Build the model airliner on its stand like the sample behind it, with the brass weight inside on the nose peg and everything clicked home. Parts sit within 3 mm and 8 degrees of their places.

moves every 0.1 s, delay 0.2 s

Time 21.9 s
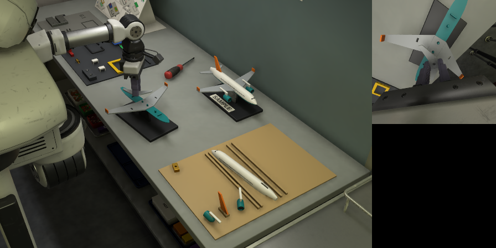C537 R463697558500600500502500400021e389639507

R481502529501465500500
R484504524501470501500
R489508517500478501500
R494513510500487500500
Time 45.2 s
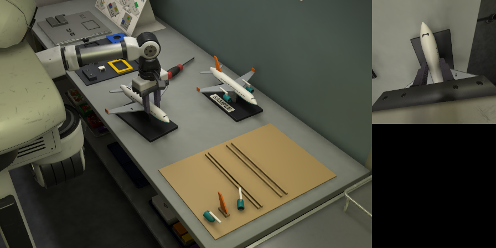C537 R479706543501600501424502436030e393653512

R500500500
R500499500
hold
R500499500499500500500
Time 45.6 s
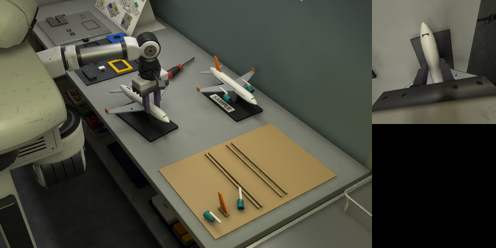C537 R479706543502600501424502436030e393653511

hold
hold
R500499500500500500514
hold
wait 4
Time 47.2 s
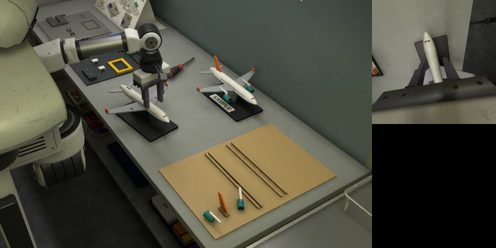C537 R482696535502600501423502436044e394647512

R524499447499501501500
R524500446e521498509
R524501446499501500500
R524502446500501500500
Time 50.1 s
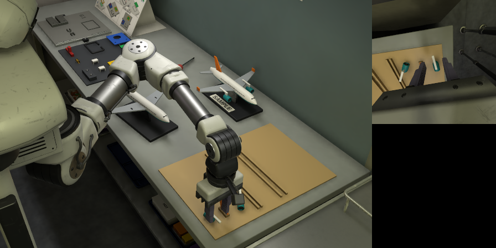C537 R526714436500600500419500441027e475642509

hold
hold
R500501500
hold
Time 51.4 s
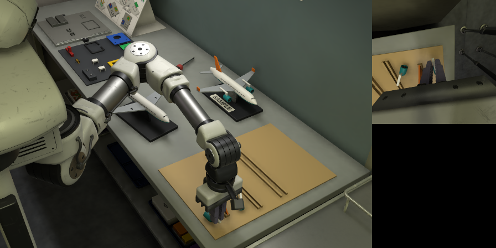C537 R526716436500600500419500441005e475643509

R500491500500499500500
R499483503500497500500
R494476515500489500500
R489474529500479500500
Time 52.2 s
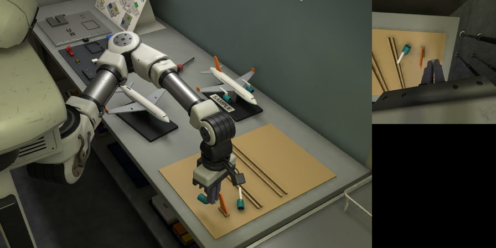C537 R522704448501600500443500418005e457636515

R482488550501462500500
R482490550501462500500
R482491550501463501500
R482492550500462501500
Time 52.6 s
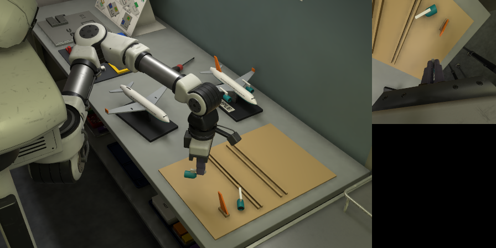C537 R514699468501600500492500400005e436632517

R482492549500462500500
R482493550501462500500e462498494
R481494550501463500500e467511497
R482495550500463501500e471513498
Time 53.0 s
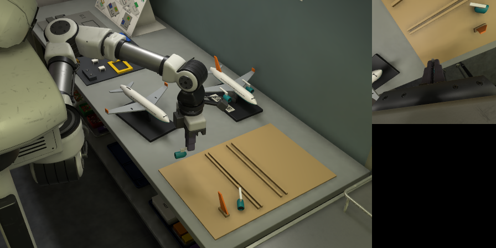C537 R507696488500600500544499410005e419629515

R482496550500463501500e475504495
R482496550501462501500e478494492
R481496549501462500500e482494492
R482497550501462500500
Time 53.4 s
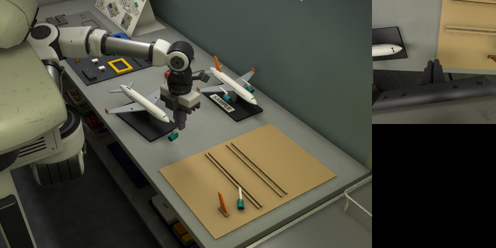C537 R500694509500600499583500444005e409631513

R482499550500463500500
R482499550500463501500
R481500550501462501500
R482501549501463501500
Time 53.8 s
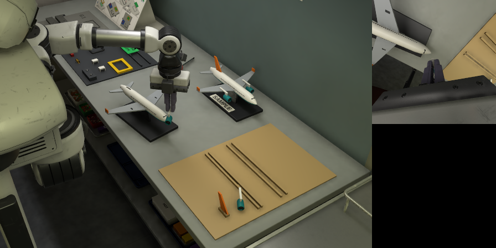C537 R493693529500600499600500493005e404630511

R483503547501464500500
R484505544501467500500
R487508537501472500500
R490512528500479500500
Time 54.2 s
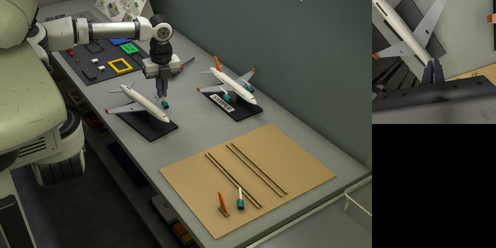C537 R486693549500600500590500544005e404629511

R494517515500488500500
R498518506
R500512500
hold
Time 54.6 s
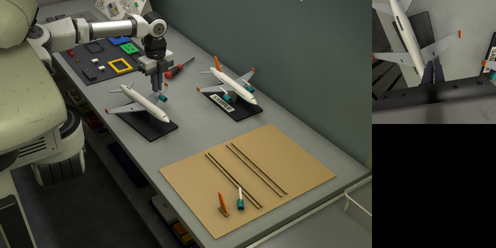C537 R482698558500600499576500565005e405632512

hold
R500500500
hold
R500501500
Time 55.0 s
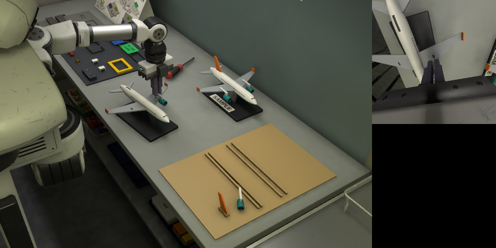C537 R482700558500600500576500565005e405633512

R500503501500501500500
R500506501
R501508501
R501508500
R500506500
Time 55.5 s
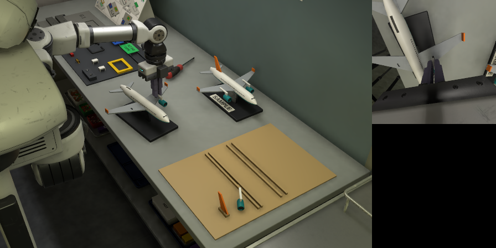C537 R482703559500600500577500564005e405634513

R500504500
R500503500
hold
R501501500
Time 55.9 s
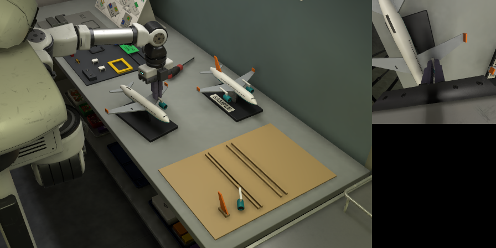C537 R483705559500600500577500564005e405635513

hold
R500500501
hold
R499500500
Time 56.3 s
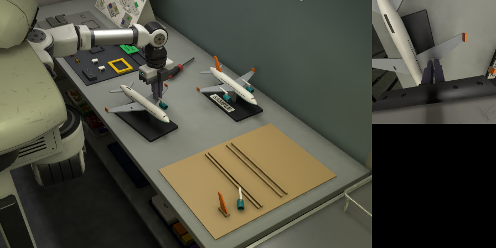C537 R483705559500600500577500564005e405635513

R499500499
R499500499
R500500499
R501500499
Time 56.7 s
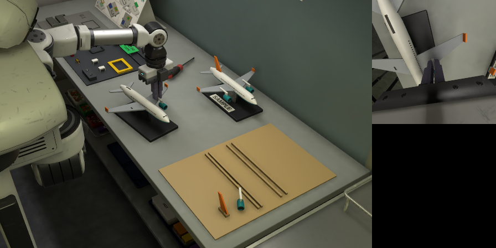C537 R482705559500600500577500564005e405635513

hold
R501500500
R501500501
R501500502
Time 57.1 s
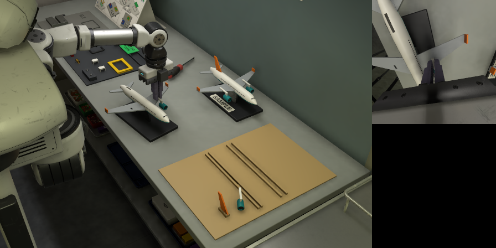C537 R483705559500600500577500564005e405635513

R500500502
R500500501
R500501500
hold
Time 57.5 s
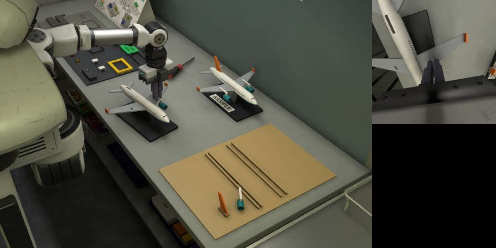C537 R482705559500600500577500564005e405635513

R501502499
hold
hold
hold
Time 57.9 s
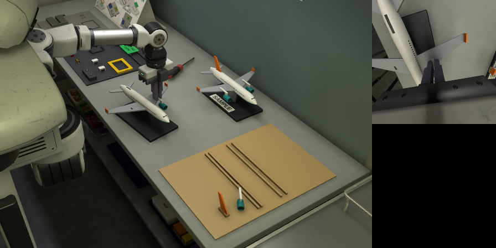C537 R483705559500600500577500564005e405635513

R500501500500500500515
hold
hold
hold
R500498501
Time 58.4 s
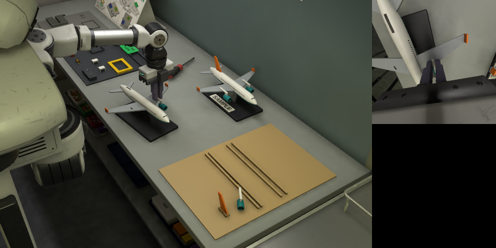C537 R483705559500600500577500564020e405635513

R500489500
R501481499
R505479493500502500500
R510483484500503500500
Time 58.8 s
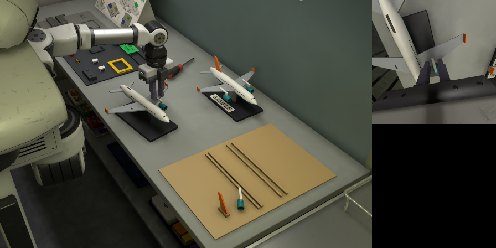C537 R483702559500600500577500564020e405633513

R518489471500506500500e503494499
R524492461500508500500
R529496454500510500500
R531498452500510500500e511501504
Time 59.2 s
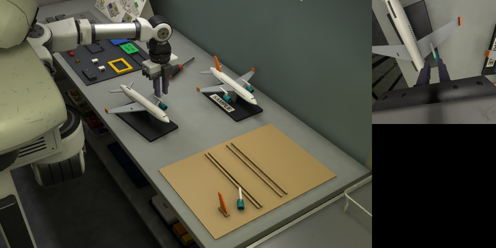C537 R489696548500600500581500558020e406630512

R531500451500510500500e514511508
R531500451499510500500e516509508
R531501451499510500500e522502507
R531502450500510500500e526499506
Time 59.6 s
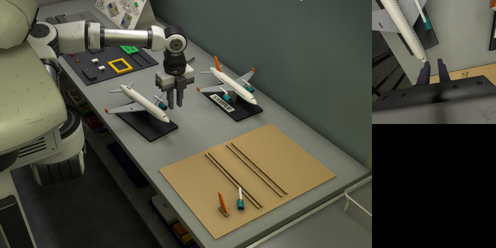C537 R501696529500600500589500546020e412632514

R531503451500510500500e530498505
R531503451500510500500e533498504
R531503451499510500500
R531504451499510500500
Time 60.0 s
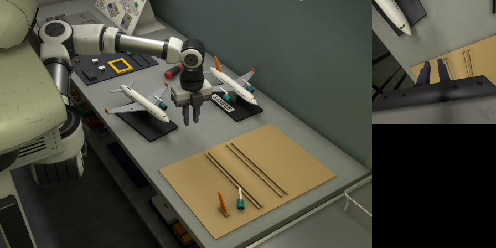C537 R513697509500600500594500533020e424631516

R531505452500510500500
R531506451500510500500
R531506451500510499500
R531507452500510499500
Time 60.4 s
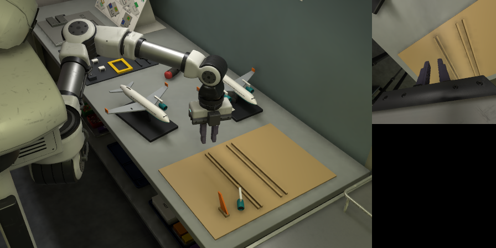C537 R526699488499600500598500520020e440630516

R530509453500510500500
R529510454499510500500
R526512459499509500500e542510491
R521513468500507500500e535510491
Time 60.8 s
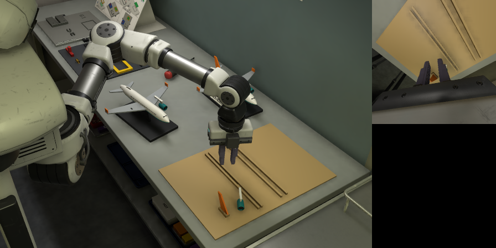C537 R538702469500600500600500506020e459631513

R513515480e523509494
R506515489500502499500e512508497
R502510496
R501504499
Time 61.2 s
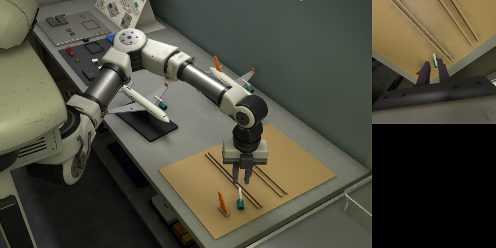C537 R544708459500600500600500499020e470635510

hold
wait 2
R500505501500501500504
R500511501500502500500
R500515501
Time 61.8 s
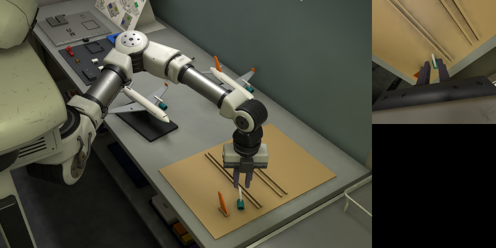C537 R544709459500600500600500499020e470636510

R500514500
R500510500
R500507500
hold
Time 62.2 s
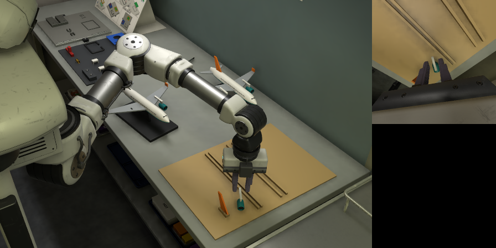C537 R544715459500600500600500497024e471638510

hold
hold
R500500500500500500476
hold
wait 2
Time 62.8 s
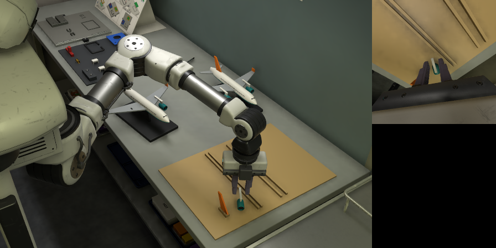C537 R544716459500600500600500497024e471639511

hold
hold
R500498500
R499492501
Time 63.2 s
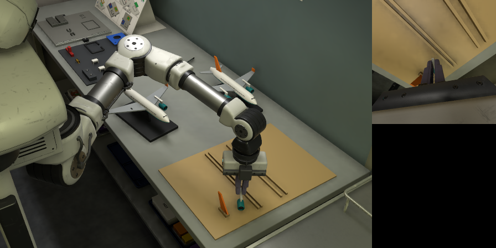C537 R544716459500600500600500497005e471639511

R497485503
R490482510500498500500
R481482519500495500500
R471483529500492500500
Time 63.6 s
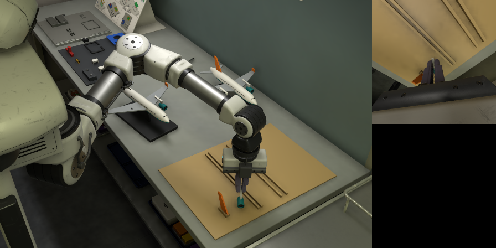C537 R543712460500600500600500497005e468636511

R464484536500491501500
R461486539500490501500
R460487540500489501500e443495508
R460489540500489500500
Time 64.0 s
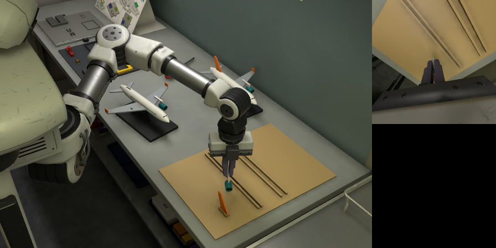C537 R531705473500600500600500508005e450631515

R460489540500490500500
R460490541500490500500
R459491541500490501500
R459492541500489501500
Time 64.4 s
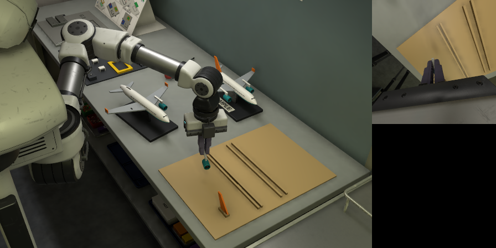C537 R515701489501600500597499523005e427630516

R460492540500489501500
R460492541500489500500
R460493541500490500500e457503486
R459494541500490500500e461505486
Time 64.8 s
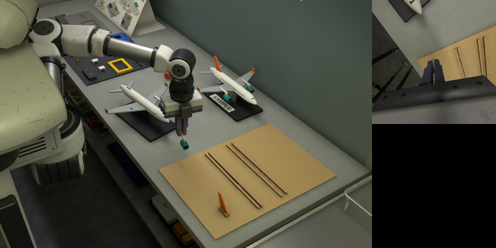C537 R499697506500600500593500537005e407628512

R459495541500489500500
R459496541500489500500
R460497540500490501500
R462499539501490501500
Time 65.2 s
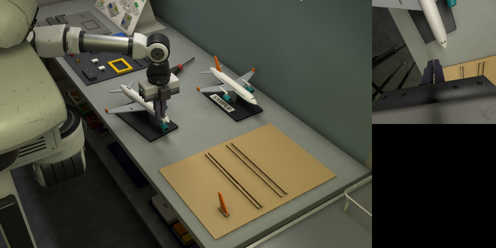C537 R483695523501600500586500550005e392630506

R464501536501491500500
R470505529500492500500
R478508522500494500500
R489514512
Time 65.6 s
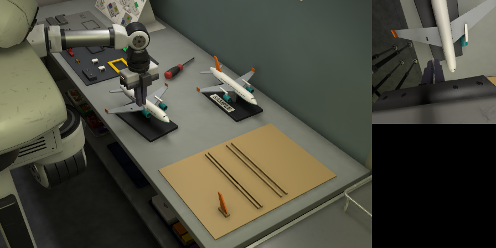C537 R468695538500600500579500561005e384632501

R496517505
R500512500
hold
hold
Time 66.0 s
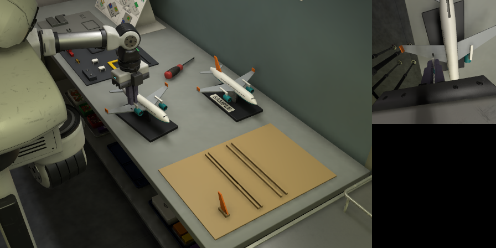C537 R463700542500600500577500564005e383634502

R500500500
hold
R500501501
R499503501500501500500
R499505502
R499508501
